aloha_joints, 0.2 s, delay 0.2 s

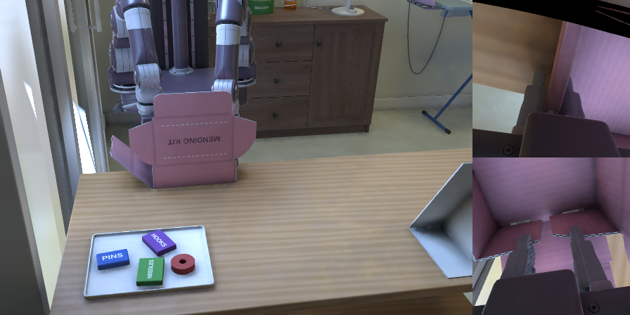R joints -9 34 -3 115 -1 33 -79, 446 -127 841, 4 0 -100, 100 -2 4, 40. L joints -16 37 7 107 -9 31 23, 437 101 789, -1 8 -100, 0 -100 -8, 15. Torso joints 593. Base. Camera 1795 -136 1514, -87 16 -46, 18 98 1
[-0.272, 0.653, 0.114, 1.870, -0.149, 0.538, 0.399, 0.16, -0.163, 0.589, -0.059, 2.004, -0.014, 0.568, -1.377, 0.42, 0.593, 0.000, 0.000, 0.000]

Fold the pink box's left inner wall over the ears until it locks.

[-0.263, 0.672, 0.124, 1.864, -0.141, 0.513, 0.385, 0.13, -0.162, 0.604, -0.054, 1.998, -0.014, 0.564, -1.380, 0.44, 0.592, 0.000, 0.000, 0.000]
